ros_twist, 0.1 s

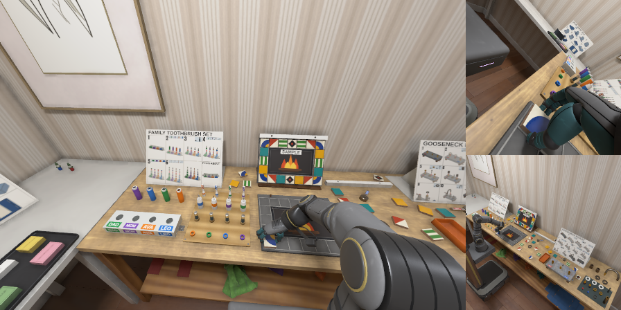R 343 47 25, 0 2 -100, 1 100 2, 39, tips 11 13 104, 18 65 105, 3 66 105. Base. Camera 28 165 615, 83 6 -55, 7 -100 0

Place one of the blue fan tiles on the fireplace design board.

twist: {linear: {x: 0.000, y: 0.000, z: 0.000}, angular: {x: 0.00, y: 0.00, z: 0.00}}
gripper: {position: 0.037}
thumb: {thumb_x: 0.000, thumb_y: -0.060, thumb_z: 0.000}
index: {index_x: 0.001, index_y: 0.042, index_z: 0.001}
middle: {middle_x: 0.000, middle_y: 0.022, middle_z: 0.002}
cmd_vel: {linear: {x: 0.000, y: 0.000}, angular: {z: 0.00}}
